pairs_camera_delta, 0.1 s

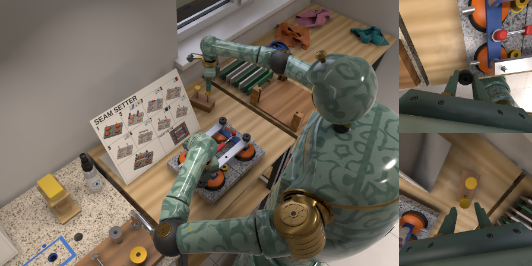R 40 -217 1458, -3 64 77, -1 -77 64, 41. L 4 176 1146, -2 64 77, 92 -29 27, 29. Base. Camera 1123, 2 -64 -77

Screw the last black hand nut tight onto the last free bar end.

L: position x=+18 y=-37 z=-9 rotation rx=+0.2 ry=-5.3 rz=-6.8 grip=-6 | base forward=+0 left=+0 turn_left=+0.0
